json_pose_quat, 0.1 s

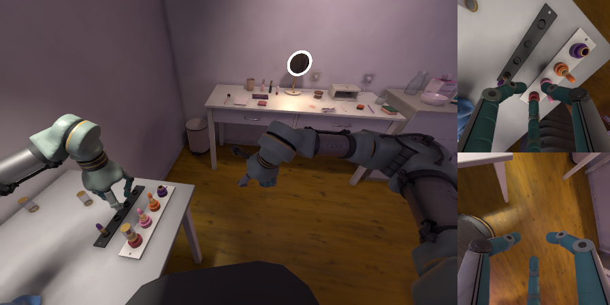R 489 -142 150, 39 7 -92, 43 -90 11, 49, tips 0 -33 146, 28 16 146, -28 17 146. L 476 284 131, 0 0 -100, 78 -63 1, 29, tips 0 22 146, 19 -11 146, -20 -11 147. Base. Camera 111 -10 586, 77 -10 -64, -13 -99 0
{"right": {"position": [0.489, -0.142, 0.150], "rotation": [0.010, 0.952, 0.228, 0.204], "gripper": 0.049, "thumb": [0.000, -0.033, 0.146], "index": [0.028, 0.016, 0.146], "middle": [-0.028, 0.017, 0.146]}, "left": {"position": [0.476, 0.284, 0.131], "rotation": [0.003, 0.901, 0.433, 0.001], "gripper": 0.029, "thumb": [0.000, 0.022, 0.146], "index": [0.019, -0.011, 0.146], "middle": [-0.020, -0.011, 0.147]}, "base": [0.000, 0.000, 0.000]}

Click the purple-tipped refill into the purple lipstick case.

{"right": {"position": [0.490, -0.141, 0.150], "rotation": [0.011, 0.952, 0.228, 0.204], "middle": [-0.029, 0.017, 0.146]}, "left": {"position": [0.449, 0.334, 0.118], "rotation": [0.001, 0.901, 0.433, -0.001], "thumb": [0.000, 0.023, 0.146]}}
